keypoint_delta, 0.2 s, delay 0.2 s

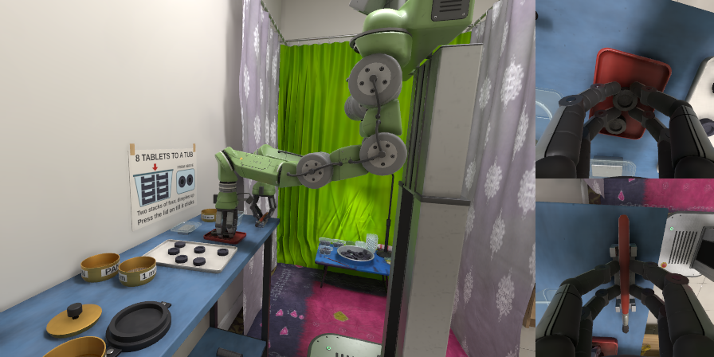R -10 310 1016, 0 100 0, 98 0 -22, 8, tips 18 -12 146, 18 12 146, -18 12 146, -18 -12 146. L -132 319 841, -1 100 0, -10 0 -99, 11, tips 19 14 146, 18 -13 146, -18 -12 145, -18 13 146. Base. Camera 338, 0 15 99, 100 -3 0

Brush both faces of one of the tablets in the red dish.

R500494501508500498492500501t500509497i500488495m500488495r500512495 L500494500501499510499499488t500493497i500511496m500509496r500490496 B500500500
